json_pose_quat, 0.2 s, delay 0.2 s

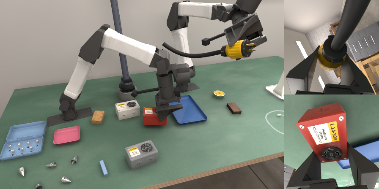R 270 54 54, 8 18 -98, -92 40 0, 60. L 402 238 355, 81 -55 -18, 21 57 -80, 54. Camera 851 -271 594, -77 32 -55, 39 92 -1
{"right": {"position": [0.270, 0.054, 0.054], "rotation": [0.084, -0.546, 0.832, 0.052], "gripper": 0.060}, "left": {"position": [0.402, 0.238, 0.355], "rotation": [0.458, -0.133, 0.758, -0.446], "gripper": 0.054}}

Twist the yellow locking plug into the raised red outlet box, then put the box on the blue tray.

{"right": {"position": [0.267, 0.055, 0.053], "rotation": [0.094, -0.307, 0.947, 0.028], "gripper": 0.050}, "left": {"position": [0.402, 0.238, 0.354], "gripper": 0.044}}
